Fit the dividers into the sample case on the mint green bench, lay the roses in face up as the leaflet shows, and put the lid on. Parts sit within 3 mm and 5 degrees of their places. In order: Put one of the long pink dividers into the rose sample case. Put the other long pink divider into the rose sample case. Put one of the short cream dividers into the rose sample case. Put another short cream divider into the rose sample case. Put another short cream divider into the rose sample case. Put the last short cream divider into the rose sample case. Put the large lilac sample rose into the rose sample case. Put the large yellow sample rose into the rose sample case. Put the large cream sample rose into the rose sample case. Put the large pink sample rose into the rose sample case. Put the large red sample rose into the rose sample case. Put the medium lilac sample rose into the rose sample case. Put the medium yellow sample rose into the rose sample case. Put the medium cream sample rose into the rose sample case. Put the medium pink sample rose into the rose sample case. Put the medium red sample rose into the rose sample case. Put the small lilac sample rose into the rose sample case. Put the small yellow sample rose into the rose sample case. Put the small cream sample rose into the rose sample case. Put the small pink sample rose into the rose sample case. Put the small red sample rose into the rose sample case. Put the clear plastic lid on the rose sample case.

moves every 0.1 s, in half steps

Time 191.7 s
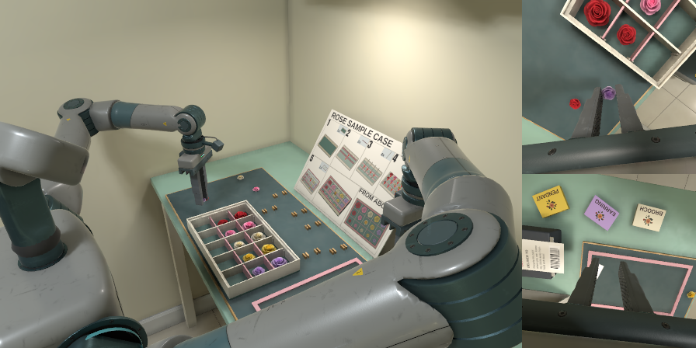C529 R564642397500600500411500454034e540566315 L445666505500600500469500405023e360600521

L546476384
L550490371
L550496369
L549498367e612458490
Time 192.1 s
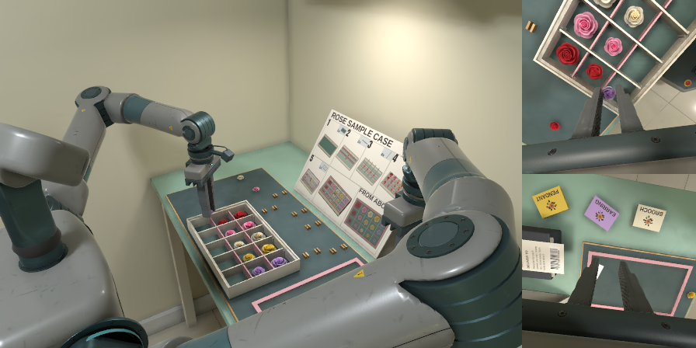C529 R565642396500600500411500454034e540566315 L454664484500600501469501405023e376592520

L551498367e619456483
L551498367e624454476
L551500367e631458467
L551500367e633460458
